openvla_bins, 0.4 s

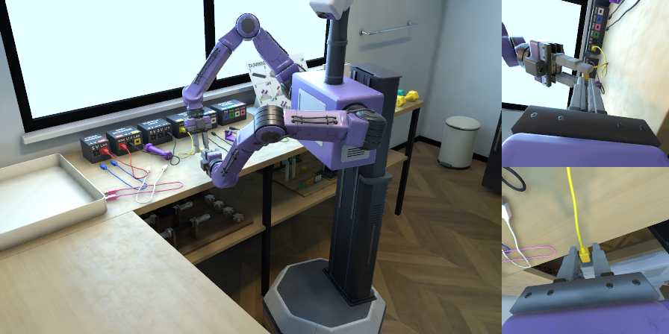R -191 -71 1722, 16 98 8, 91 -18 37, 28. L -177 -52 1692, -42 -40 81, 0 90 45, 7. Base. Camera 801, 0 -89 -45

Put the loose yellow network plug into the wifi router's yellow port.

127 128 127 127 128 128 0 128 128 128 128 128 128 0 128 128 128
